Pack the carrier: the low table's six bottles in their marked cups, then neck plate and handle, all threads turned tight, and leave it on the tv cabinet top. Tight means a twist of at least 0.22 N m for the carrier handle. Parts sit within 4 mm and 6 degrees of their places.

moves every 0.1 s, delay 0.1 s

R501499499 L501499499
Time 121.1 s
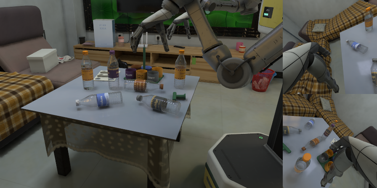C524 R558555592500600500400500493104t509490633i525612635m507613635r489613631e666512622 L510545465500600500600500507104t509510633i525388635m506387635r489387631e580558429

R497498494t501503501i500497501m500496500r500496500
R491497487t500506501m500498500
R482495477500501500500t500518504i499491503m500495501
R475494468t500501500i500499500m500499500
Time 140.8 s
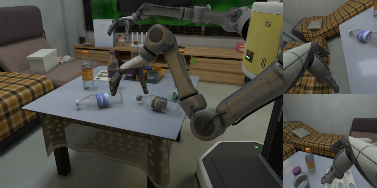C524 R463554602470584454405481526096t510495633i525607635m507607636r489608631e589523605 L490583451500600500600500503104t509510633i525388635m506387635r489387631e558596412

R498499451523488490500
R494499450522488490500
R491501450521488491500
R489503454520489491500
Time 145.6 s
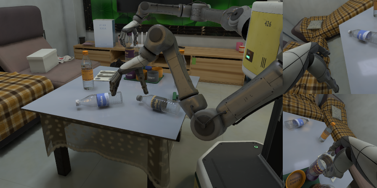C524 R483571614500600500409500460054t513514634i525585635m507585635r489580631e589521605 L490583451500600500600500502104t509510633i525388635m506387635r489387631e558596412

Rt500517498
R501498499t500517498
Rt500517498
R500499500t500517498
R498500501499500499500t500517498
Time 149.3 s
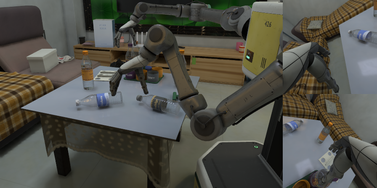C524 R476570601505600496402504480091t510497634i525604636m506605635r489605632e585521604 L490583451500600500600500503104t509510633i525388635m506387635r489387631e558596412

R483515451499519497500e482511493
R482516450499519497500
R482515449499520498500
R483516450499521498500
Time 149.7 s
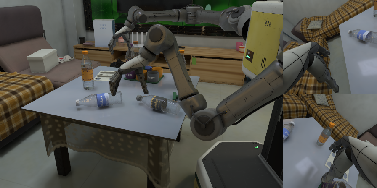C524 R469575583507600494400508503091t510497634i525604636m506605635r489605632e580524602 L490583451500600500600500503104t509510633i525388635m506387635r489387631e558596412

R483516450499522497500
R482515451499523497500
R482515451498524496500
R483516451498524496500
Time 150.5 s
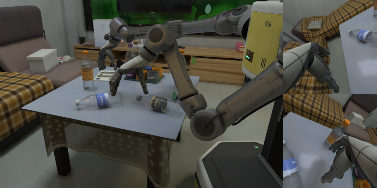C524 R454589543510598483426519565091t510497634i525604636m506605635r489605632e549542579 L490583451500600500600500503104t509510633i525388635m506387635r489387631e558596412

R484515452499527496500
R484515453499526496500
R486515456499523496500
R488515462500520497500
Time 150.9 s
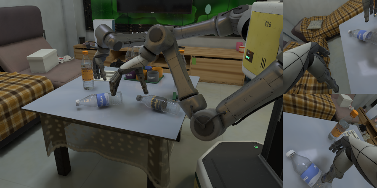C524 R446597521509597477460524589091t510497634i525604636m506605635r489605631e531548551 L490583451500600500600500503104t509510633i525388635m506387635r489387631e558596412

R494515475500513499500
R498514486500506500500
R501509496
hold
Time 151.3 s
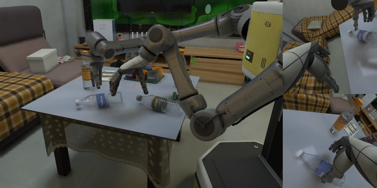C524 R444602514508597476472525593091t510497634i525604636m506605635r489605632e528551542 L490583451500600500600500502104t509510633i525388635m506387635r489387631e558596412

hold
hold
R502508497t500502500i500497500m500496500r500497500e499501497
R502518495t501504500i500496500m500495500r500496500
R503527493i500496500m500495500r500496500
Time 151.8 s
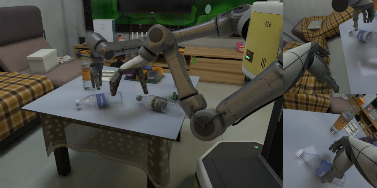C524 R444605514507597476472525593088t510498634i525602636m506603635r489603631e528552541 L490583451500600500600500503104t509510633i525388635m506387635r489387631e558596412

R503529492t501504500i500496500m500495500r500495500
R504528493t501504500i500496500m500495500r500495500
R503523494t501504500i500496500m500495500r500495500
R502516496501501501500t501504500i500496500m500495500r500495500
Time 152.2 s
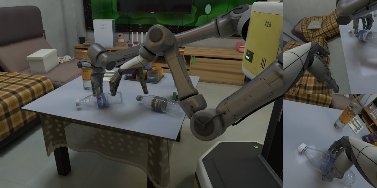C524 R444616511508597476472525593078t511503634i525598636m506597635r489598631e529557538 L490583451500600500600500503104t509510633i525388635m506387635r489387631e558596412

R502510497t501504500i500496500m500495500r500495500
R502504498t501504500i500496500m500495500r500495500
Rt501504500i500495500m500495500r500495500
Rt501504500i500495500m500495500r500495500
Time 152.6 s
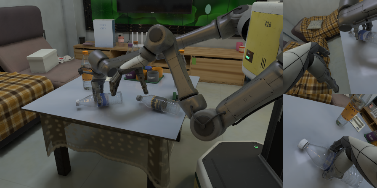C524 R445621510507597477472524593066t512508634i525592636m506590635r489591631e530559537 L490583451500600500600500502104t509510633i525388635m506387635r489387631e558596412

Rt501504500i500495500m500495500r500495500
Rt500499500i500495500m501500500r500495500
Ri500495500m500501500r499500500
Rt500501500i499500500m500499500r499500500
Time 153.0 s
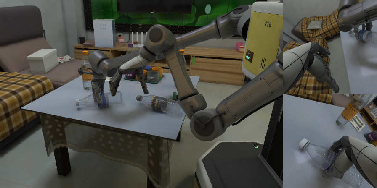C524 R445621510507597477472524593061t512509634i525587636m506587635r489587632e530559537 L490583451500600500600500502104t509510633i525388635m506387635r489387631e558596412

Rt501510500i500498500m500497500r500499500
Rt501517499i499495499m500495499
Rt501519498i500491499m500495499r500497499
Rt501517499m500494499
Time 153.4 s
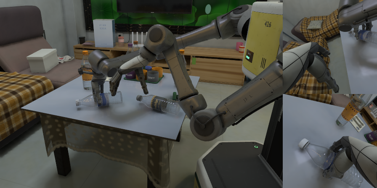C524 R445621510507597477472524593058t512512634i525586635m507586635r489587632e530559537 L490583451500600500600500502104t509510633i525388635m506387635r489387631e558596412

Rt501518498i499489499m500492499r500496499
R501496499t501517498r500497500
R501487499t500517498r500497500
R502475500499500500500t500517498r500497500
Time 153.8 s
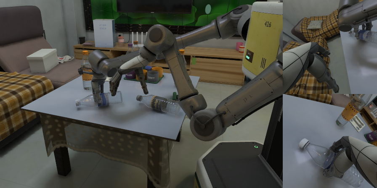C524 R445621510507597477472524593055t513514634i525584635m507584635r488585631e530559537 L490583451500600500600500502104t509510633i525388635m506387635r489387631e558596412

R504461503499500502500t500517498e499485516
R508452507499500504500t500517498i500491499e502483525
R513447513498500507500t500517498r500497500e508485536
R517446517497501509500t500517498
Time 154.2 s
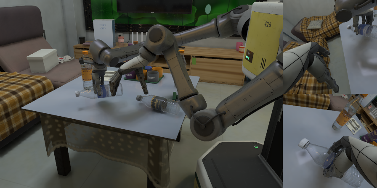C524 R446607511504597476472524593054t513514634i525584635m507584635r488585631e530554544 L490583451500600500600500502104t509510633i525388635m506387635r489387631e558596412

R519447520497501511500t500517498
R519447520497501511500t500517498
R520446521497500511500t500517498e518480540
R520447521497500511500t500517498e519471541
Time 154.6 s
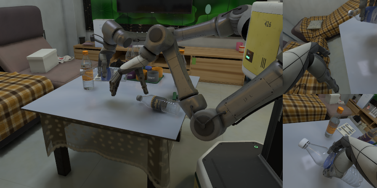C524 R454583520487595472469523592054t513514634i525584635m507584635r488584631e539548565 L490583451500600500600500502104t509510633i525388635m506387635r489387631e558596412

R521449522497501512500t500517498e521473538
R522454523497501511500t499517498
R524459525497500511500t499517498
R526464528497500511500t499517498
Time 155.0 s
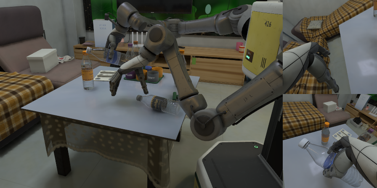C524 R462563529471590468466521592054t513514634i525584635m507584635r488584631e549539580 L490583451500600500600500502104t509510633i525388635m506387635r489387631e558596412

R528470531497501511500t499517498
R529475533497501511500t499517498
R531480536497501512500t499517498e552486537
R533485538497501512500t499517498e560491536
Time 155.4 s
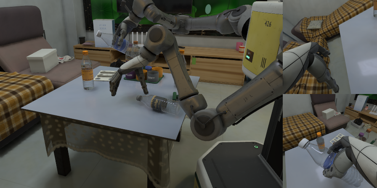C524 R471552540458584466464519591054t513514634i525584635m507584635r488584631e562537591 L490583451500600500600500502104t509510633i525388635m506387635r489387631e558596412

R536491541497501511500t499517498e567491533
R537496543497501511500t499517498
R534499539498500510500t499517498
R530499533499500509500t499517498e561490514
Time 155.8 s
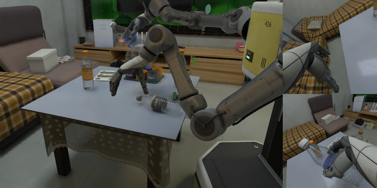C524 R486548559442573463462516591054t513514634i525584635m507584635r488584631e598528607 L490583451500600500600500502104t509510633i525388635m506387635r489387631e558596412

R528501531498500508500t499517498e552526507
R532502538497501510500t499517498e555554501
R537503545497502511500t499517498e562563495
R540502548498502512500t498517498
